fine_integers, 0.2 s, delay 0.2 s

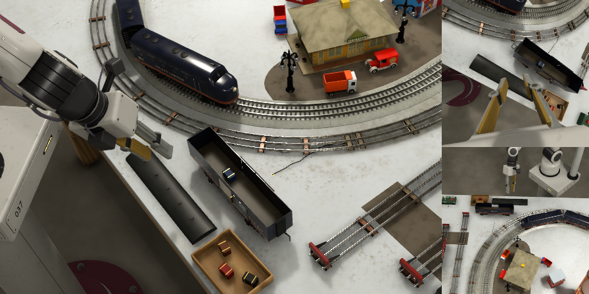R 458 13 135, 32 27 -91, 95 -5 32, 37. Camera 795 -628 983, -19 60 -77, 98 17 -11
45844,1263,13457,21452,21385,6604,3713

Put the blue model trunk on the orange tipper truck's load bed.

49480,2070,14075,13419,26069,5951,3712
